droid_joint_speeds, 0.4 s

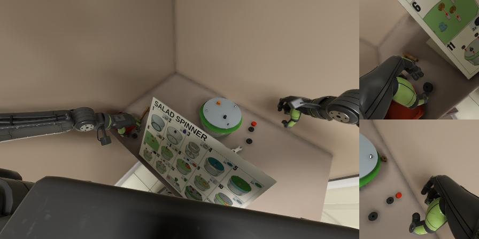R joints 79 81 -87 119 58 -56 48, 455 -347 165, 0 0 -100, 100 0 0, 30, tips 16 16 107, 16 77 108, 6 44 75, -10 40 66, -21 40 59. L joints 91 81 -128 123 60 -23 12, 356 278 45, 1 0 -100, -74 67 0, 37, tips 15 -21 124, 24 -73 126, 6 -73 125, -10 -40 66, -21 -39 60. Torso joints 446. Base. Head 9 56. Camera 92 10 603, 55 8 -83, 15 -99 0

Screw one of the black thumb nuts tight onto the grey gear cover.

[0.00, 0.00, 0.00, 0.00, 0.00, 0.00, 0.00, 0.69, 0.000, 0.000, 0.000, 0.000, 0.000, 0.000, 0.000, 0.000, 0.000, 0.000, 0.000, 0.000, 0.000, 0.000, 0.000, -0.19, -0.08, 0.04, -0.06, -0.35, 0.09, 0.28, 0.61, 0.000, 0.000, 0.000, 0.000, 0.000, 0.000, 0.000, 0.000, 0.000, 0.000, 0.000, 0.000, 0.000, 0.000, 0.000, 0.000, 0.000, 0.000, 0.000, 0.00, 0.00]
